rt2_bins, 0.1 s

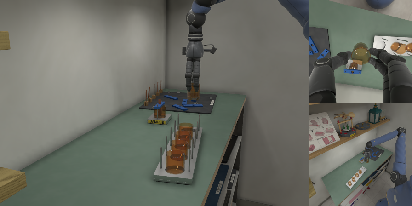R 365 -663 179, -1 -1 -100, 66 75 -1, 45, tips 0 -35 176, 15 33 178, -15 33 178. Base. Camera 1081 323 415, -46 -85 -25, -88 47 0

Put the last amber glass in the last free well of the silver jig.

0 141 141 127 128 128 128 204 128 128 128 128 128 128 128 128 128 128 128 128
